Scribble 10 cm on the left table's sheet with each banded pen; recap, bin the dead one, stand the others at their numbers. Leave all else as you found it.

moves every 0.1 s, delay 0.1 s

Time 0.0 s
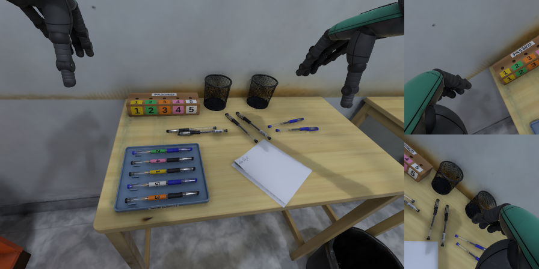C543 R559538330499600500476500597096t515488623i521606624m504606625r487607622l472604602e619541266 L450535327500600500525500403096t515512623i521394624m504394625r487393622l472396602e407544263 E486523

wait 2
Li501500500r500511501l500502501
Li502500500m501500500r500542494l502524507
Li502500500m502500500r502563467l506554496
Lr503550448l507560468
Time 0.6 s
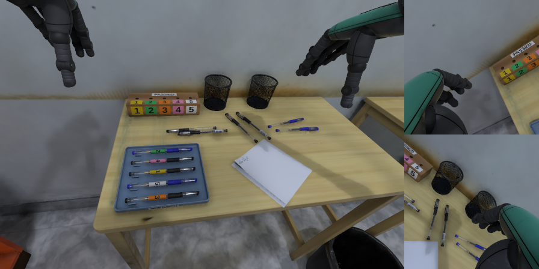C543 R559538330499600500476500597096t515488623i521606624m504606625r487607622l472604602e619541266 L450535327500600500525500403096t515512623i522395624m505394625r487424620l473412608e407543263 E486523

Ll505537455
Ll501510466
Ll500500486
Lr500499495l500499494
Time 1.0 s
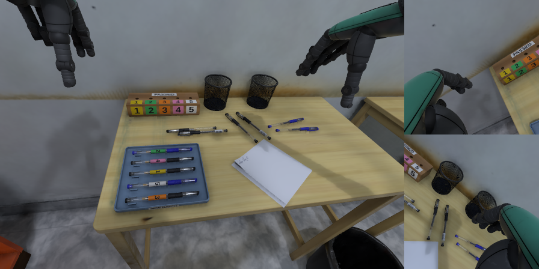C543 R559538330499600500476500597096t515488623i521606624m504606625r487607622l472604602e619541266 L450535327500600500525500403096t515512623i523394624m506394625r490461571l478462564e407544263 E486523

hold
Ri501500500r500489501l500498501
Ri502500500m501500500r500458494l502476507
Ri502500500m502500500r502437467l506446496
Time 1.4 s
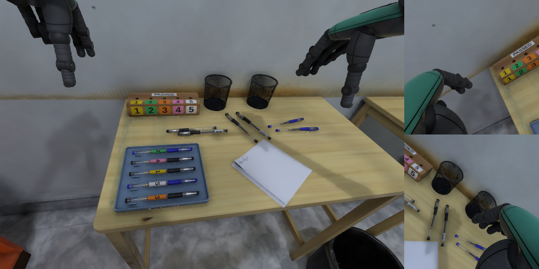C543 R559538330499600500476500597096t515488623i522605624m504606625r487599622l472602603e619541266 L450535327500600500525500403096t515512623i523394624m506394625r490460566l479461560e407544263 E486523

Rm502500500r503450448l507440468
Rl505463455
Rl501490465
Rl500500486
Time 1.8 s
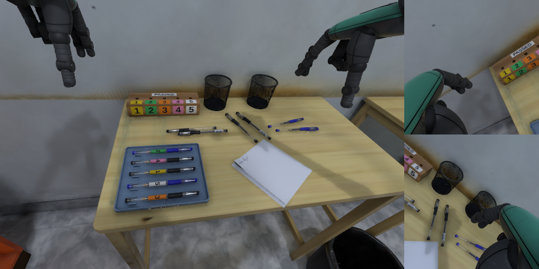C543 R559538330499600500476500597096t515488623i523606624m506606625r490539572l479538570e619541266 L450535327500600500525500403096t515512623i523394624m506394625r490460566l479461560e407544263 E486523

Rr500501495l500501494
B499496499
B497486495
B495472490
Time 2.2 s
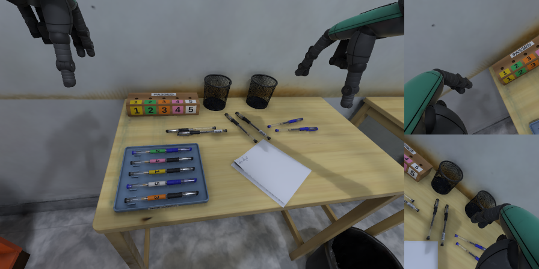C543 R559537330500600500476500597096t515488623i523606624m506606625r490540567l479539560e620541266 L450535327500600500525500403096t515512623i523394624m506394625r490460566l479461560e407543263 E486523

B493461485
B491455483
R502500500 B490455483
B491459485
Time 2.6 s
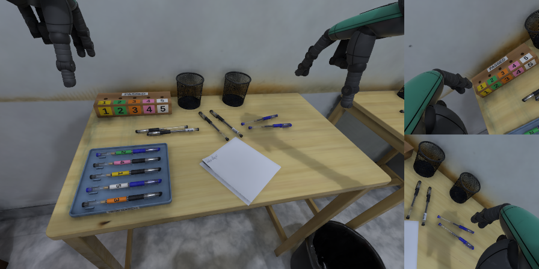C543 R559538330499600500476500597096t515488623i523606624m506606625r490540566l479539560e616541267 L450535327500600500525500403096t515512623i523394624m506394625r490460566l479461560e404543262 E486523

B494468489
B497481493
hold
hold
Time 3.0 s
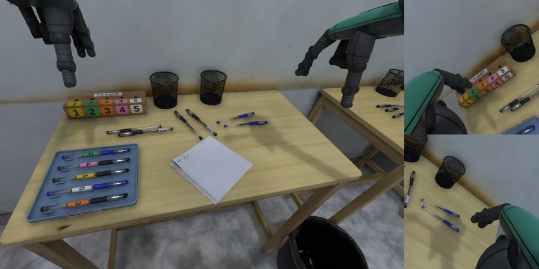C543 R558538330499600500476500597096t515488623i523606624m506606625r490540566l479539560e618541266 L450535327499600500525500403096t515512623i523394624m506394625r490460566l479461560e406544262 E486523

hold
hold
hold
hold
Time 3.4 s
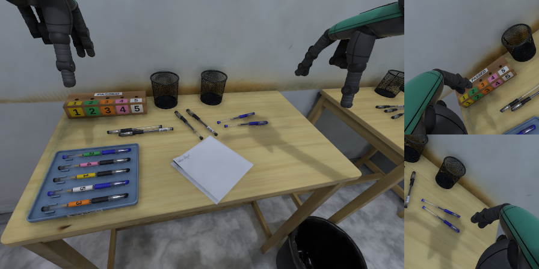C543 R559538330499600500476500597096t515488623i523606624m506606625r490540566l479539560e619541266 L450535327500600500525500403096t515512623i523394624m506394625r490460566l479461560e407544263 E486523

hold
L499499499
hold
hold
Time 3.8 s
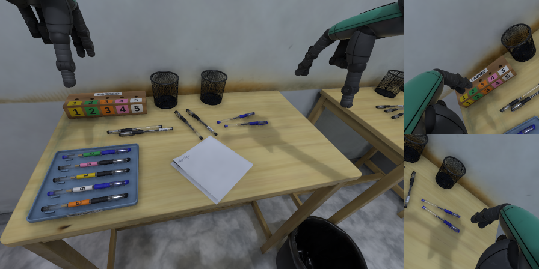C543 R559538330500600500476500597096t515488623i523606624m506606625r490540566l479539560e620541266 L450535327500600500525500403096t515512623i523394624m506394625r490460566l479461560e407544263 E486523

R500499500 L500499500
R500493499e501493497 L500493499e502495499
R500484498501500500500e502482494 L501484498501500500500e505488497
R501475497e501474493 L501474497e508481495
R501471497e499474496 L501470496501500500500e511478495
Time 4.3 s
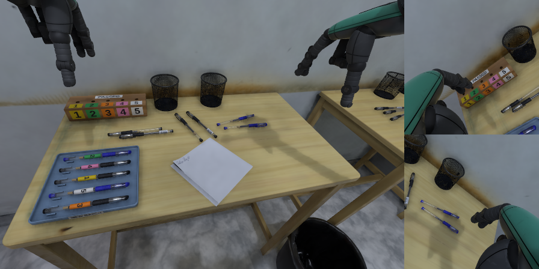C542 R558537331499600501475499597096t515488623i523606624m506606625r490540566l479539560e619540267 L450535327500600501525501403096t515512623i523394624m506394625r490460566l479461560e408544263 E486523

R500471498e498474498 L500471498e511477494
R500477500500500500500e499474495 L500477500e509479493
R499480501e500475494 L500480501e508480493
R500481501e500476495 L500481501e507480493
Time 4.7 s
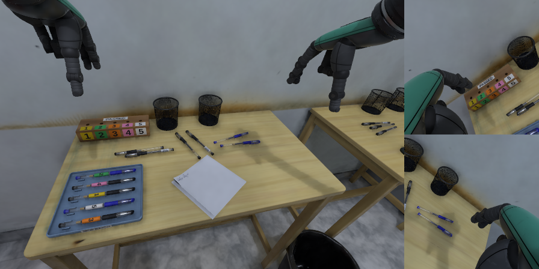C538 R556539337499600501475499597096t515488623i523606624m506606625r490540566l479539560e617543273 L448536333500600501525501403096t515512623i523394624m506394625r490460566l479461560e410548267 E486523

R500480501e500477495 L500481501e507481493
R500481501e499477495 L500482501e509482494
R499484501499500500500e500476494 L500485501499500500500e510485493
R499491501e502479493 L499492502e509490494
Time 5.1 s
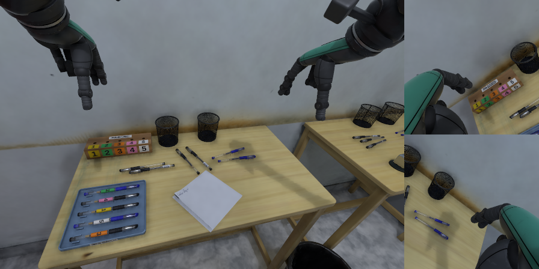C535 R555543344499600501475499597096t515488623i523606624m506606625r490540566l479539560e615545277 L446540339500600501525501403096t515512623i523394624m506394625r490460566l479461560e412552270 E486523

R500498501e502489495 Le506499497
R500502501e501498498 L499502501
hold
hold
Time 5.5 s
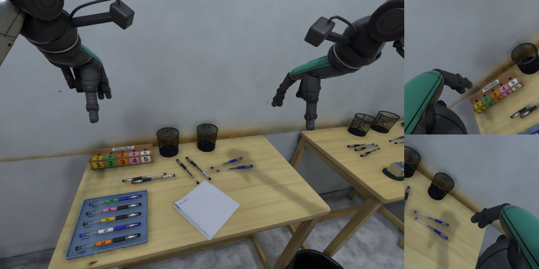C534 R554548347500600500475500597096t515488623i523606624m506606625r490540566l479539560e615546278 L445545343500600500526500403096t515512623i523394624m506394625r490460566l479461560e414556271 E486523

hold
E498505
E489526
E477555
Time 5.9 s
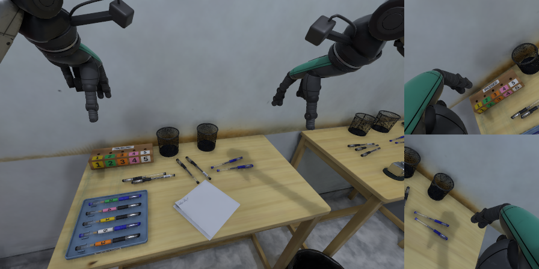C534 R553548347499600500475500597096t515488623i523606624m506606625r490540566l479539560e615546278 L445545342500600500526500403096t515512623i523394624m506394625r490460566l479461560e414556271 E485524

E467579
E465584
E473565
hold
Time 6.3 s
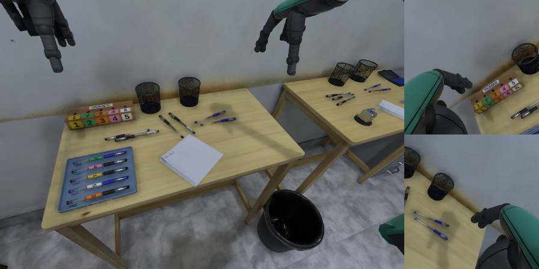C549 R540542355499600500464500593096t515488623i523606624m506606625r490540566l479539560e608541293 L432540338500600500536500407096t515512623i523394624m506394625r490460566l479461560e409551264 E479539

hold
hold
hold
hold
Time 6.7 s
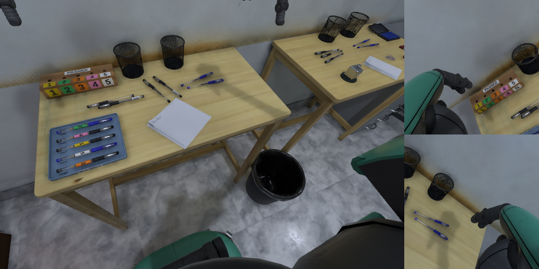C556 R533540358499600500459500591096t515488623i523606624m506606625r490540566l479539560e604538300 L426537336500600500541500409096t515512623i523394624m506394625r490460566l479461560e407548260 E476546

hold
R498500499i500498501 L499501499500499499500i500502501
R489505496t500506501i500491501m500494500 L491506497503495497500t500494501i500509501m500506500e491507490
R477512492t500511501i500486501m500488500 L482513494507491495500t500489501i500514501m500512500e481513479
R464520488t500512501i501488500m500488500 L472521490511486492500t500488501i501512500m500512500e478524470
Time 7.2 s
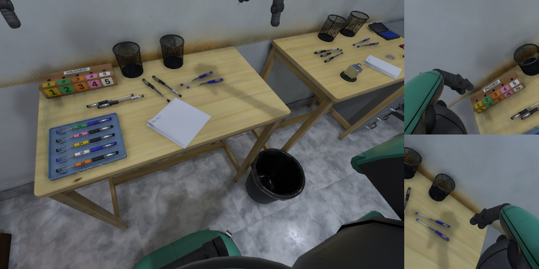C556 R529542357499600500459500591094t515491624i523599626m506603625r490540566l479539560e603539301 L424539335502600503545502411094t515509624i523401626m506397625r490460566l479461560e406550259 E476546

R455524485t500513500i501490500m500488500 L466525488513483490500t500487500i501510500m500512500
R451526484t500512500i500489500m500488500 L463527488514482489500t500488500i500511500m500512500
R450526484t500513500i500489500m500488500 L464527489514481489500t500487500i500511500m500512500
R451527484t500513500i500489500m500488500 L465527488514481490500t500487500i500511500m500512500
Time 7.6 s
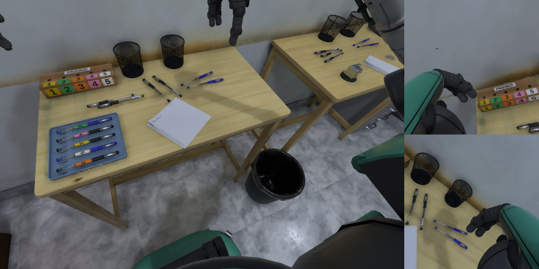C556 R511552351499600500459500591062t515508624i524583626m506586625r490540566l479539560e595544307 L410549331513596524566510425062t515492624i524417626m506414625r490460566l479461560e398561245 E476546

R451527483500501500500t500511500i500488500m500488500 L465527488513481490500t500489500i500512500m500512500
R451527483t500510500i500487500m500488500 L465528488513481490500t500490500i500512500m500512500
R450527483500500500500t500509500i500488500m500488500 L465528488514481489500t500491500i500506500m500510500
R450527484t500510500i500494500e457517510 L465528488514481489500t500496500i500504500m500505500e511529465
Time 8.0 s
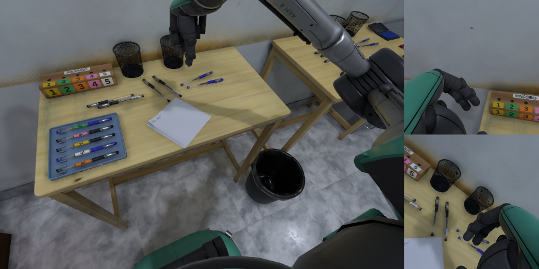C556 R491563344500600500459500591033t515521624i524568626m506571625r490540566l479539560e580550314 L396560327516587546585511448033t515479624i524431626m506429625r490460566l479461560e397574228 E476546

R450527484t500508500i500496500m500495500e457515508 L465528489514481490500t500497500m500503500
R451527483500500500500t500504500m500496500e461505507 L466528490514481490500i500503499
R451526483t500501499i500498499m500498499e462499506 L467527490513482490500t501491498i499505498m500505498r500500498l500500498
R451526483t501508497i499495498m500495498r500500498l500500499e461495505 L472523490511484491500t500498500i500501500m500501500r499500500l501500500
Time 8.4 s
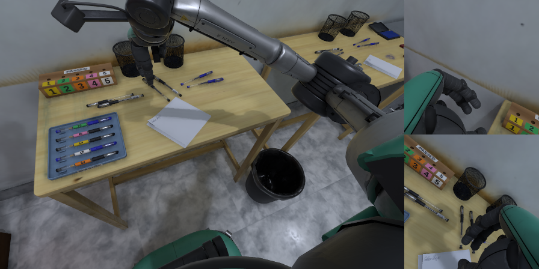C556 R470574336500600499459501591018t515530624i524562626m506563626r490540566l479539560e563555317 L381571323513573567597506475025t515474624i524435625m506434625r490460566l479461560e402585214 E476546

R451527483t500501500i500501500m500499500r500501500l501500500e459499501 L479519492509488494500i500498501m500499500
R451527484i500502501m500501501e457502498 L488510496505493497500r500500501l500500501
R451528483r500500501e457498496 L496503498502497499500
R453532484e459500493 L500500500
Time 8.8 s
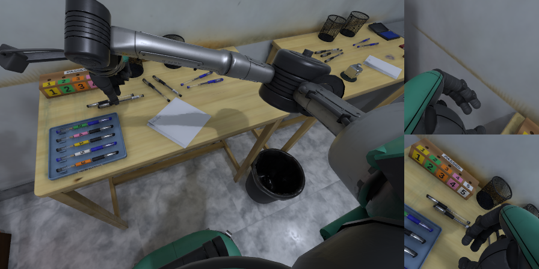C556 R450586329501600499459501591016t515531624i524562626m506562625r490541566l479539560e545554318 L374577321508564576599500489023t515472624i524434626m506434625r490460566l479461560e407590208 E476546

R456534484e461499491
R461539484e465502489
R467540486e469505488
R479535491e480504491
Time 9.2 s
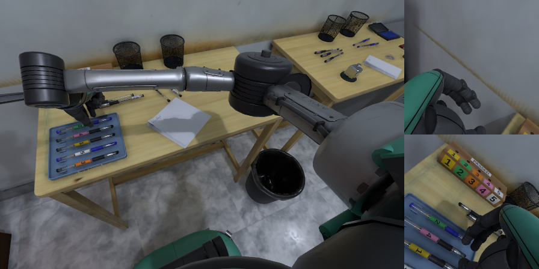C556 R432601323501600500459501591017t515531624i524563626m506563625r490540566l479539560e529554315 L374578321508564576599500490024t515473625i524434626m506434625r490460566l478461560e408591208 E476546

R490527496e489500496
R497514500
hold
hold
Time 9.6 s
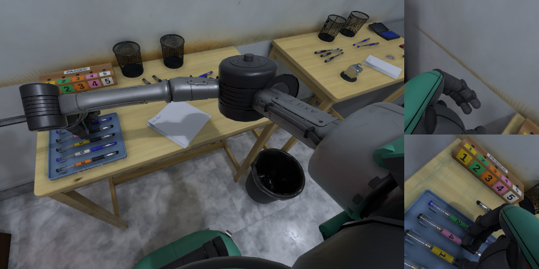C556 R428610321500600500459500591017t515531624i524563626m506563625r490540566l479539560e523555312 L374577321508564576599500489024t515473625i524434626m506434625r490460566l478461560e408590208 E476546

hold
R504503499
R507507498
R509509498499501499500
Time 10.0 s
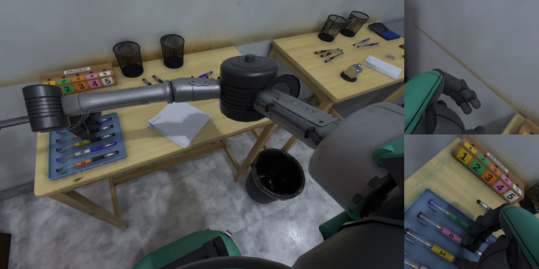C556 R429611321500600500459500591017t515531624i524563626m506563625r490540566l479539560e523555312 L374577321508564576599500489024t515473625i524434626m506434625r490460566l478461560e408590208 E476546

R508509498
R505510499
R501510500
R500509500
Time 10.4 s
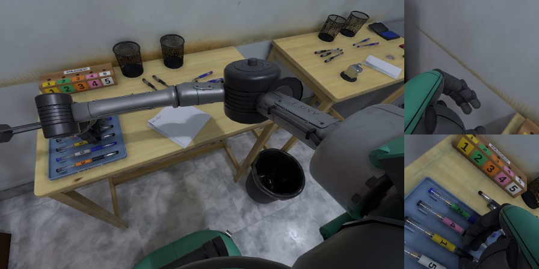C556 R431615320501600499460502591017t515531624i524563626m506563625r490540566l479539560e525557312 L374577321508564576599500489024t515473625i524434626m506434625r490460566l478461560e408590208 E476546

R500508499
R500506500
hold
hold
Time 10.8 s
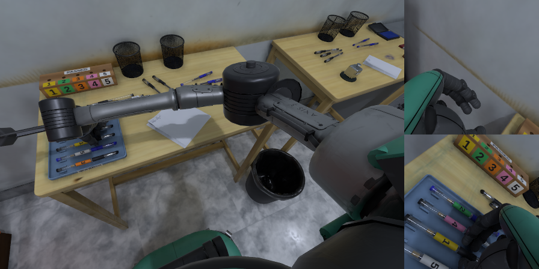C556 R431617320500600500459501591016t515531624i524562626m506561625r490540566l479539560e525558312 L374577321508564576599500489024t515473625i524434626m506434625r490460566l478461560e407590209 E476546

Rm501502501
Rm501503501
R501503500
R501502500
Rm500503501
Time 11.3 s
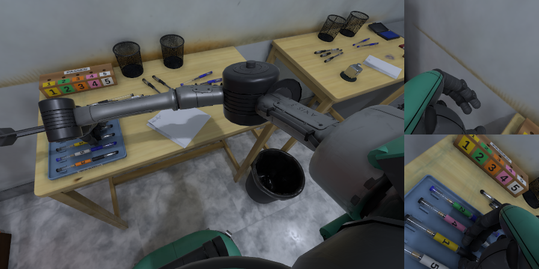C556 R431617320500600500459500591016t515531624i524562626m506561625r490540566l479539560e525558312 L374577321508564576599500489024t515473625i524434626m506434625r490460566l478461560e407590209 E476546

Ri500500499
hold
R500502500m500503502
Rt500503500i500499500m500499501 L500500500
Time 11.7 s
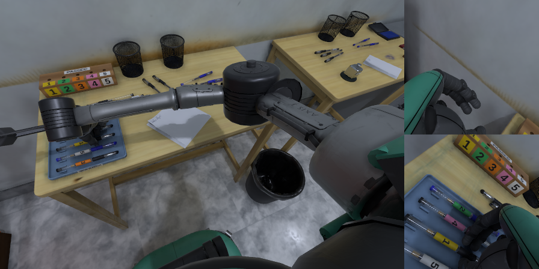C556 R431617320501600499459501591017t515531624i524562625m506562625r490540566l479539560e525558312 L374577321508564576599500489024t515473625i524434626m506434625r490460566l478461560e408590209 E476546

Rt500505500i500497501m500496500
Rt500505500m500495500
Rt500504500i500496500m500495500
Rt500499500i500494500m500498500
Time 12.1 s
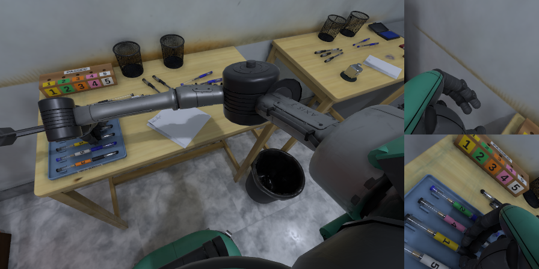C556 R431617320501600499459501591010t515534624i524560626m506558625r490540566l479539560e525558312 L374577321508564576599500489024t515473625i524434626m506434625r490460566l478461560e408590208 E476546

Rm500501500
Ri500494500
Rt500506498i500499499m500498499r500500499l500500499
R501502499m500497499r500500497l500500498
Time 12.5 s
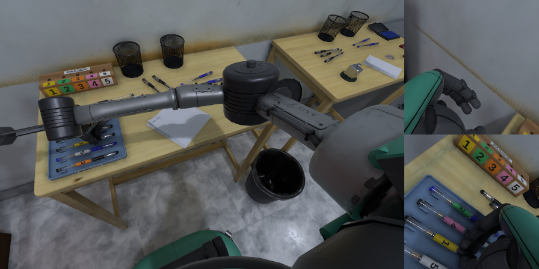C556 R431617320501600499460501591009t515533625i524556626m506558626r490540566l479539560e525558312 L374577321508564576599500489024t515473625i524434626m506434625r490460566l478461560e408590208 E476546

R501499499t500507499m500497499
R501493499t501505499r500500497l500500498
R501483500499502503500i499498499r500501498l500501498
R502474501498506507500
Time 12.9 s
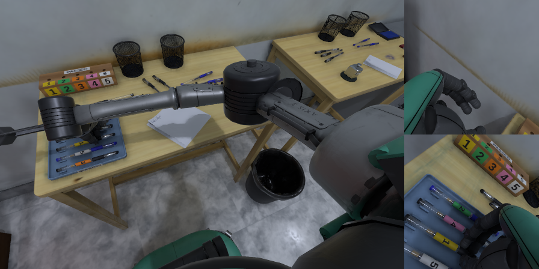C556 R431616320501600499460502591007t515535624i524557625m507557625r490540563l479539557e526557312 L374577321508564576599500489024t515473625i524434626m506434625r490460566l478461560e408590208 E476546

R510472505497510512500
R519474509496514516500 L502500500
R526481512495516517500 L513502500500502497500
R529487513495516518500 L526504501501504494500
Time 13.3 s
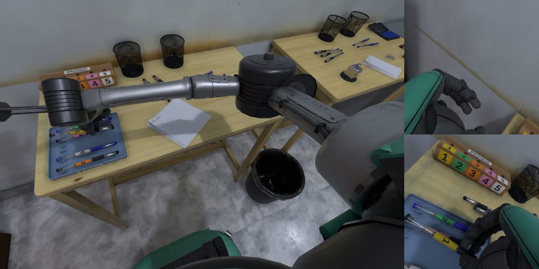C556 R435605322485599496472500596006t516536624i524557625m507557625r490541562l479540556e534556316 L374577321508564576599500489024t515473625i524434626m506434625r490460566l478461560e408590208 E476546

R531491514495515518500 L539507501502506492500
R531493514495515518500e545513497 L549509501503507490500
R531493514495516517500 L554510500503508488500
R530493513495516517500 L555510500503509487500
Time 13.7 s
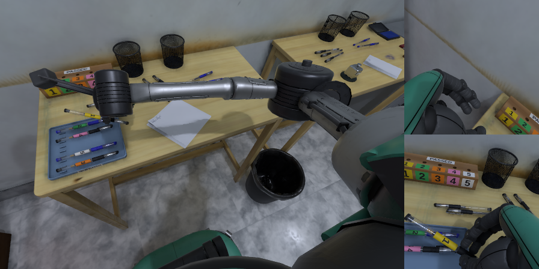C556 R446600327459591495494503600006t516536624i524557625m507557625r490541562l479540556e552560317 L389580321521560577598490482024t515473625i524434626m506434625r490460566l478461560e413594207 E476546

R530493513495515518500 L555510501503509488500e519510493
R530494513495515518500 L555510501504508488500e519509493
R530493513495516518500 L555510501503508488500
R530493512495516518500t499503499 L555511501503509488500
